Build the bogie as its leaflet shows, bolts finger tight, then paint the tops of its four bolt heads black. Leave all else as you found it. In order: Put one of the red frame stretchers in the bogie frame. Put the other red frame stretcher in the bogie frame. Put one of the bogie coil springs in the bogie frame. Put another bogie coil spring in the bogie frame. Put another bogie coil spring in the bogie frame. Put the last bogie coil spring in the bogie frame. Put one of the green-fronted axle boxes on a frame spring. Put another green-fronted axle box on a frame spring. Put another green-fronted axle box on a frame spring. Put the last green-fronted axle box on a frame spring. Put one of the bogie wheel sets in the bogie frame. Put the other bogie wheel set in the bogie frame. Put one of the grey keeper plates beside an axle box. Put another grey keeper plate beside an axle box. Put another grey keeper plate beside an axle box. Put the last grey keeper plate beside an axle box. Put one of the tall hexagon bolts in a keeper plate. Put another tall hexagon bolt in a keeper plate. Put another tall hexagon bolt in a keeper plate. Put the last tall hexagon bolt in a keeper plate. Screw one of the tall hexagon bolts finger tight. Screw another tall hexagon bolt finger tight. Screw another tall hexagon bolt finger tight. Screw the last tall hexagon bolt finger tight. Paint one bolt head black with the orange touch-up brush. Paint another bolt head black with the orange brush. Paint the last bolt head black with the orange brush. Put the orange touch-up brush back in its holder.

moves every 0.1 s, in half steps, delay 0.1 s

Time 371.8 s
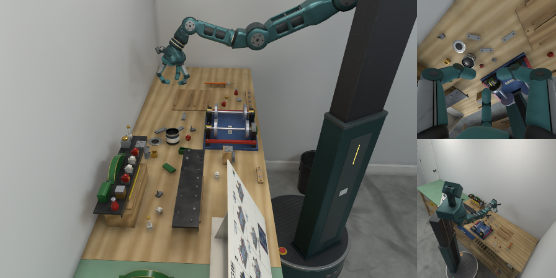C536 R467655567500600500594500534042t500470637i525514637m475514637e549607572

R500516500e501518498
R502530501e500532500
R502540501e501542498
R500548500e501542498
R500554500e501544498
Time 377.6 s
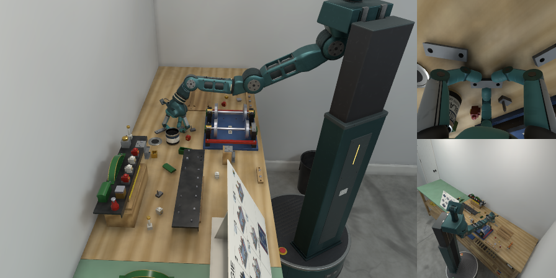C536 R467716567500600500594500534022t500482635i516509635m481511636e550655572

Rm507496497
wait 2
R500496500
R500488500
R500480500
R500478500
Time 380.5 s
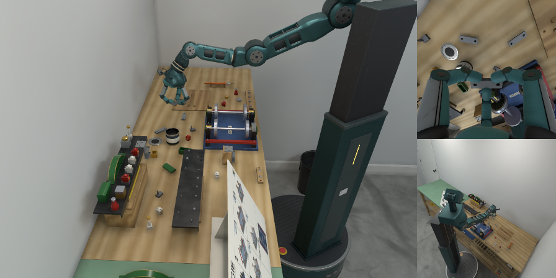C536 R467678567500600500594500534022t500482635i515509635m481511636e550621572

hold
hold
hold
R518498510500502500500
R539502521500504500500
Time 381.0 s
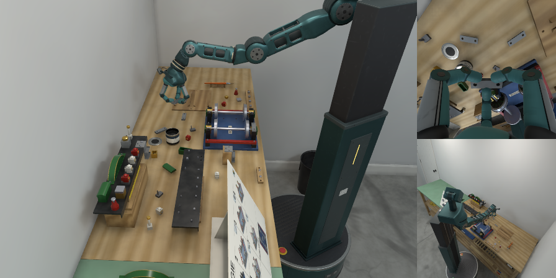C536 R467678567500600500594500534022t500482635i515509635m481511636e551623572

R571508537500508500500
R592508545500512500500
R605510550500514500500
R605508550500516500500
R605510550501516498500
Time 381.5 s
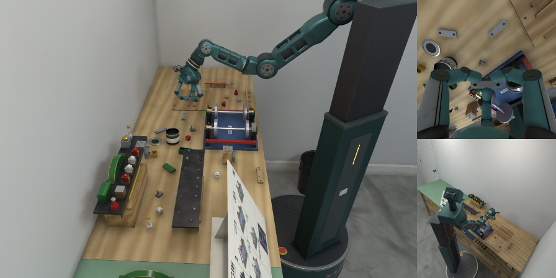C536 R485679576499600500596501527022t500482635i515509635m481511636e565641576

R605510550501516498500
R604510552501518498500
R604512552501520498500
R600518551501520498500
R595532547499520497500
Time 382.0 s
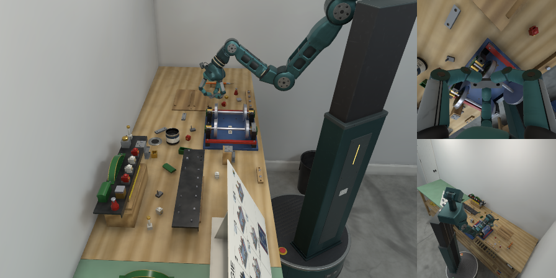C536 R514682590499600500600501510022t500482635i515509635m481511636e591658579

R576560536499516497500
R550582525501512498500
R523578512
R507560505
R500534500
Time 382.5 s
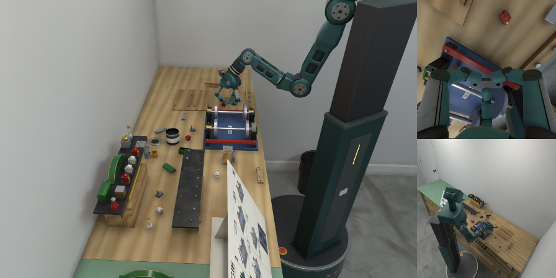C536 R528698597500600500600500499022t500482635i515509635m481511636e605663577

hold
hold
hold
hold
R499500497502502501500
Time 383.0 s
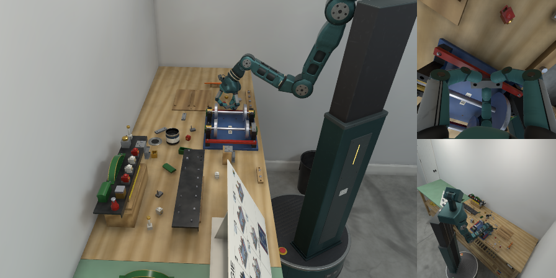C536 R528701597500600500600500499022t500482635i515509635m481511636e606663577

R500502496503502499500
R500508496
R501512498
R500514500
R502514501
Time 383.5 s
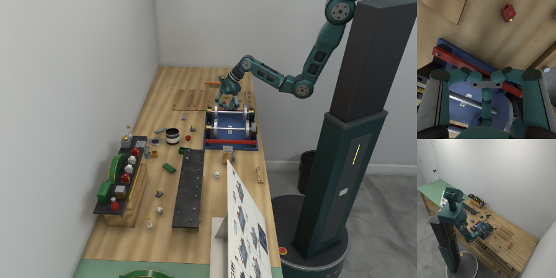C536 R528703596501600501600499498022t500482635i515509635m481511636e606663576

R500514500
R500510500
Rt500500499i499499499m505497498
Rt500496500i503502500m501500499
Rt500494501i506503501m498501500
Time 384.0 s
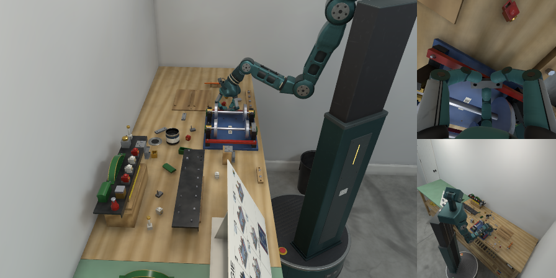C536 R528705596501600501600499498022t500482635i515509635m481511636e607663576

Rt500494501i506504501m497502500
Rt500495501i505503501
Ri502501501m498501501
Rt500498501
Rt500498501
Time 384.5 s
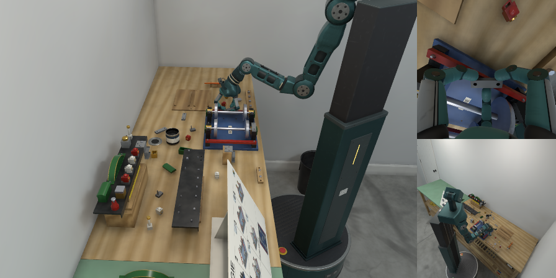C536 R528705596500600501600500498034t500474636i522513637m478513637e607663576

R500494500
R500486500t500499501
R500478500
R499476502500494500500t500498500i503502500m498501500
R498480504500470500500t500494501i508504502m493504502
R497486507500444500500t500491506i512507509m488507509
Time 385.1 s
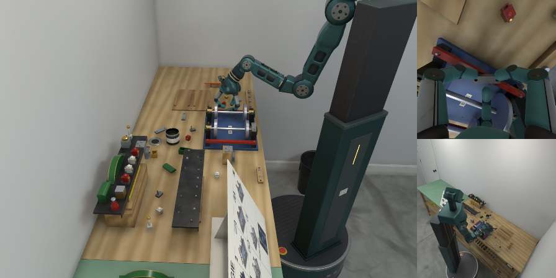C536 R528701597500600501600500502038t500472637i523513637m477513637e605663577

R497490507498430499500t500485515i514508515m488507514
R494490508498426499500t500482513i513507511m487508511
R497492503496426498500t500483509i510506507m490506507
R496494494498424499500t500485503
R493492491501422498500t500489499
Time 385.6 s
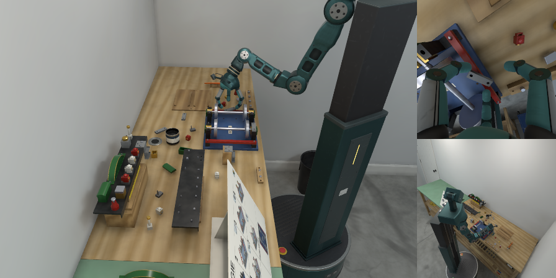C536 R528698600499600500585500552074t500458652i541524651m460523651e600661582

R493490497501428498500t500495497
R496494505498454499500t500501499
R501498509498482499500t500502501
Rt500502502
Rt500502501
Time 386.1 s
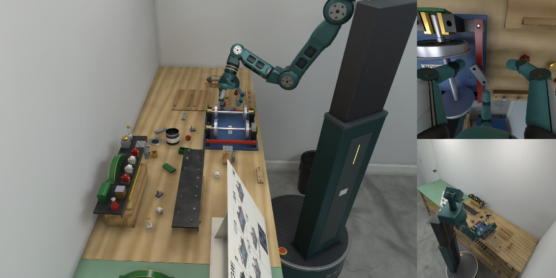C536 R527697600500600500551500586085t500448652i544525653m457525653e593657587

hold
hold
R498510499
R500520500500502500500
R501526498
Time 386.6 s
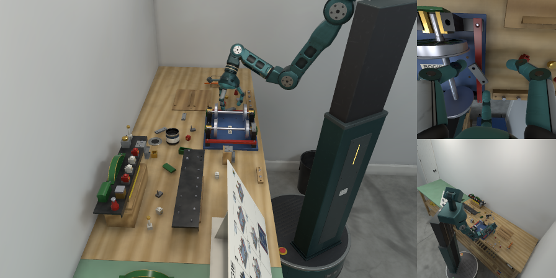C536 R526698599500600500552500585084t500450653i544525653m457525653e593658586

R501524498
R501518498
R501514498
R500508500
hold
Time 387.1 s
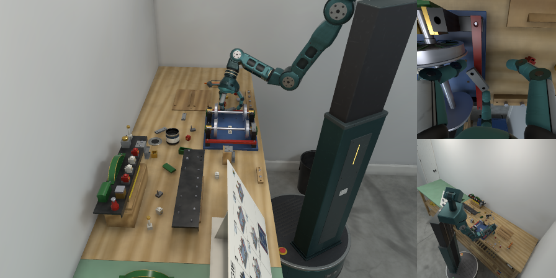C536 R527703599500600500553500585084t500450653i544525653m457525653e594658586

hold
Rt500503500i498499500m502499500
Rt500508497i493496497m507496496
Rt500512491i490494492m510494491
Rt500511490i490494490
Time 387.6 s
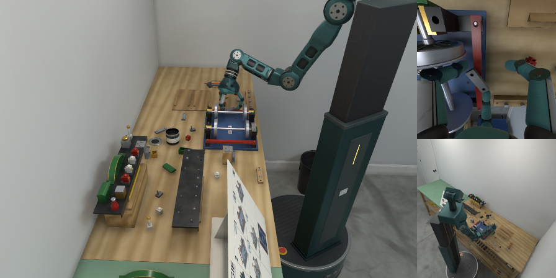C536 R527703599500600500553500585068t500458649i537521650m464521649e594658586

Rt500503501i496498501m506496496
Rt500503505i496498505m510494498
Rt500504504
Rt500508497i495497498m508495496
Rt500509496i496498497m507496497
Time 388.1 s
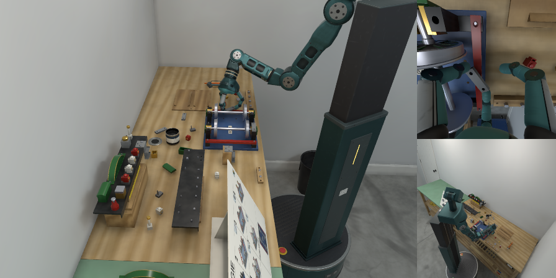C536 R527703599500600500553500585061t500457651i531518650m467519645e594658586

Rm506496497
hold
R500498500
R500492500
R500484500
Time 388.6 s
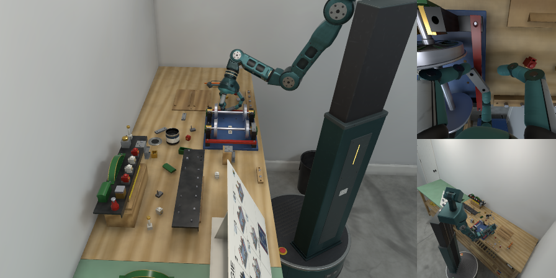C536 R527703599500600500553500585058t500459648i528516647m466520645e594658586

R500480500
R500474500
R500454500501500507500
R500430496505498515500
R492416477507486520500
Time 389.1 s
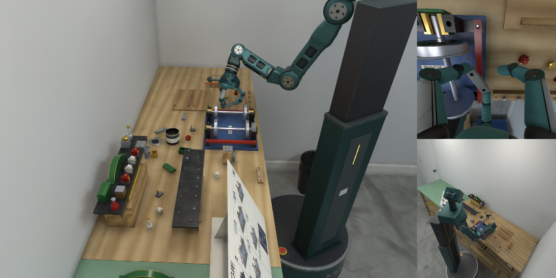C536 R526695599496600501552501585058t500459648i528516647m466520645e594658586

R478414454505472524500
R461434427504456526500
R451462410507444525500
R445486399508438523500
R443494398507440520500
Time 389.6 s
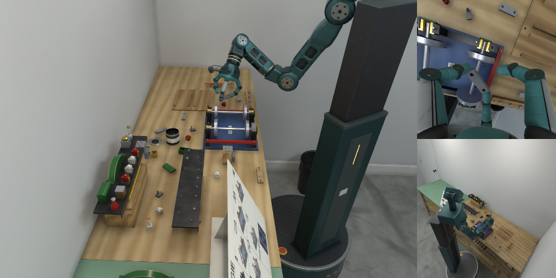C536 R516679581473596501515503599058t500459648i528516647m466520645e589657581

R443498398504440517500
R445500399505442513500
R443504398504444510500
R445512403505448504500
R456528429505462487500
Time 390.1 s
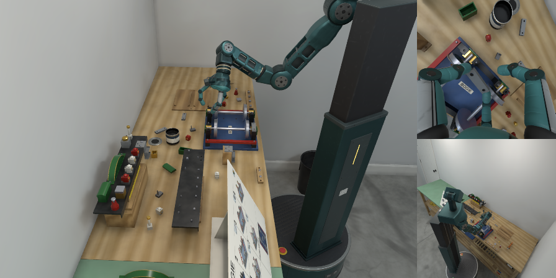C536 R503679557465593490469498595058t500459648i528516647m466520645e579652575

R471544455508476471500
R482550475507486462500
R490546487506494461500
R495538496506498466500
R500522500505500478500
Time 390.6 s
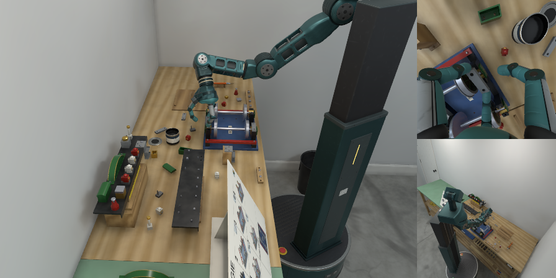C536 R497690548493599492454504589058t500459648i528516647m466520645e561636570

R504508502502500490500
hold
hold
hold
hold
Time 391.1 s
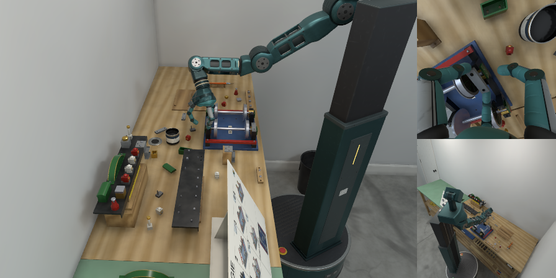C536 R497692548500600493454506589058t500459648i528516647m466520645e555629569

R499504497498502495500
R501508498498504490500
R500504500499504493500
hold
hold
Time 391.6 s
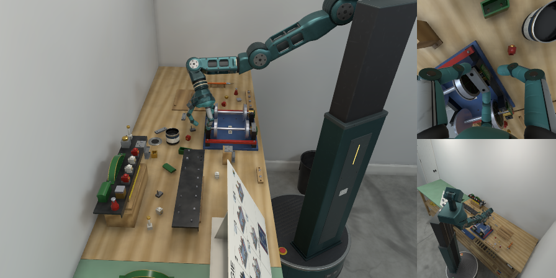C536 R497693548504600492456509590058t500459648i528516647m466520645e552626569

hold
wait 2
R501508498499500497500
R501514498
R500514500
R502510501
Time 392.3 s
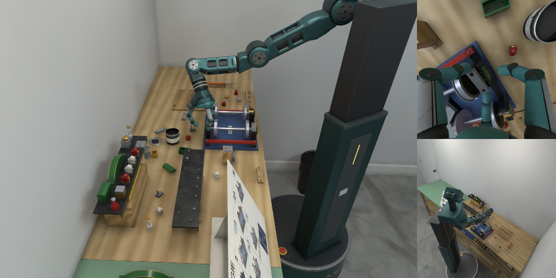C536 R498694547505600492457510590058t500460648i528516647m465520645e551623569

R501506498
hold
hold
hold
R500500500t500503499m504497499
